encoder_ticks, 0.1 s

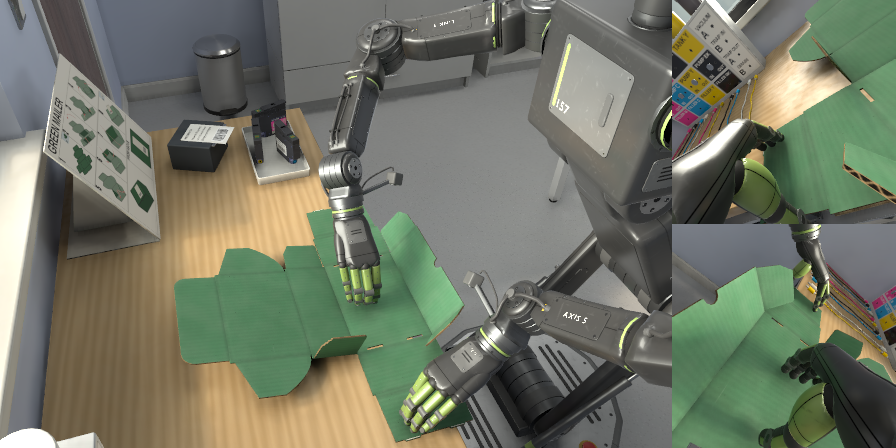R joints 76 29 -107 84 111 -37 -50, 459 -35 823, -1 1 -100, 2 100 1, 74, tips 15 2 124, 20 91 126, 4 91 125, -12 91 122, -28 92 108. L joints 75 53 -124 119 4 -68 114, 429 237 807, 15 3 -99, -97 -16 -16, 96, tips 15 12 123, 21 -105 125, 4 -106 125, -12 -107 121, -28 -105 102. Torso joints 457. Base. Camera 723 672 1641, -21 -72 -66, -96 29 -1
2915,2381,835,3000,3309,1631,1474,74,15,2,124,20,91,126,4,91,125,-12,91,122,-28,92,108,2903,2649,641,3404,2094,1278,3347,96,15,12,123,21,-105,125,4,-106,125,-12,-107,121,-28,-105,102,457,0,0,2048

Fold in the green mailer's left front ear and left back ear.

2901,2375,839,2986,3308,1634,1463,74,15,2,124,21,91,126,4,91,125,-12,92,122,-28,93,108,2904,2647,639,3395,2111,1297,3340,96,15,12,123,22,-106,124,6,-104,126,-13,-107,122,-28,-105,102,456,0,0,2048
